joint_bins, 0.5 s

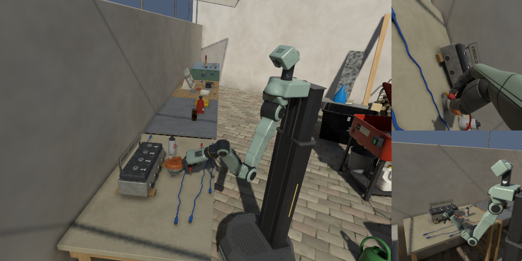R joints -24 18 124 -50 -103 -9, 582 28 137, 4 -58 -81, 98 -13 13, 10, tips 19 40 149, 31 69 150, 8 70 150, -14 52 68. Torso joints 593. Base. Camera 887 1122 870, -26 -88 -40, -96 27 4

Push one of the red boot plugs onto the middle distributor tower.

132 116 126 101 171 78 0 128 128 128 128 128 128 128 128 128 128 128 128 128 128 128 128
